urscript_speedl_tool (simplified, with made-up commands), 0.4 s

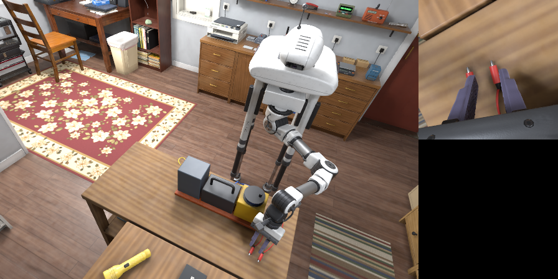R 265 898 387, -27 91 -32, -77 0 64, 30. Base. Camera 1807, 6 68 73, 100 -9 0

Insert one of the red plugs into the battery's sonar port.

speedl(in_tool([-0.030, 0.010, 0.066, 0.06, 0.00, -0.12]), a=5)
rq_move(185)
set_base([0.000, 0.000, 0.000])
